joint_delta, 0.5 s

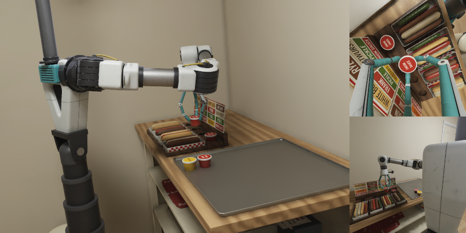R joints 78 45 -70 93 -100 103 135, 538 -190 113, 0 -2 -100, -1 100 -2, 47, tips 0 -30 199, 26 14 199, -26 15 199. Torso joints 386. Base. Camera -625 -1296 504, 67 71 -23, 71 -70 -10

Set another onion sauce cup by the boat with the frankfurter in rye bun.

R520331475289446472456485t500506499i493496499m506495499
